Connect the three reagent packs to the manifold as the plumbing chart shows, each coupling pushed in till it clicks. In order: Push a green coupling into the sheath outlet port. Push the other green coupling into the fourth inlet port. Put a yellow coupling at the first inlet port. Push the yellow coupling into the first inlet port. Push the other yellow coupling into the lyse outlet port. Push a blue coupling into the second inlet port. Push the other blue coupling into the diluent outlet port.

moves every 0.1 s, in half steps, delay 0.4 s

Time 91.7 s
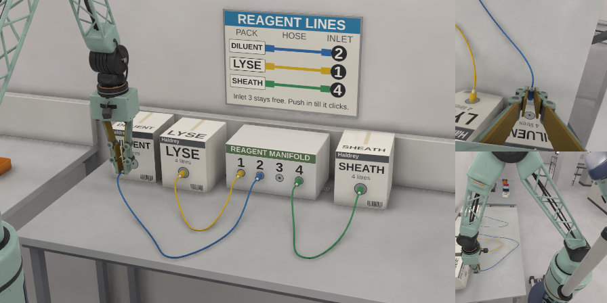C523 R419731773503600506405501531015e395540718

hold
hold
hold
R501500504
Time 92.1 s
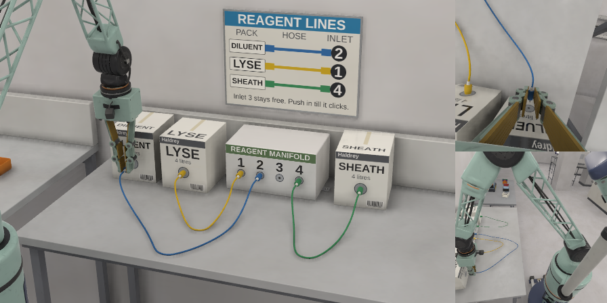C523 R420732779503600507405500532015e395544722

R501500510
R502500514
R504500516
R507500516
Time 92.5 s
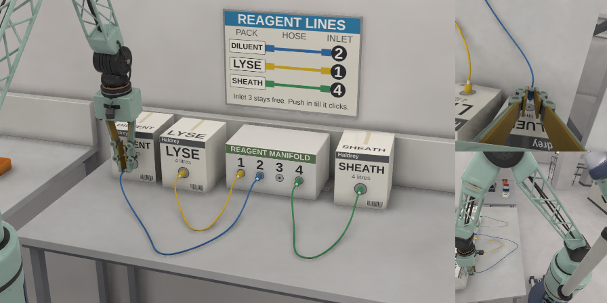C523 R421732780503600508405500532015e396544722

R507500516
R505502514
R505500517
R506500519
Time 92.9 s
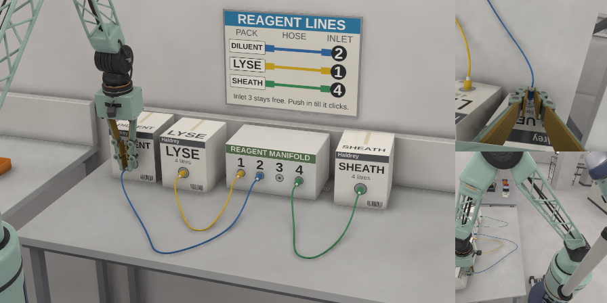C523 R421732783503600508405500532015e396545723

R506500519
hold
hold
R500500503
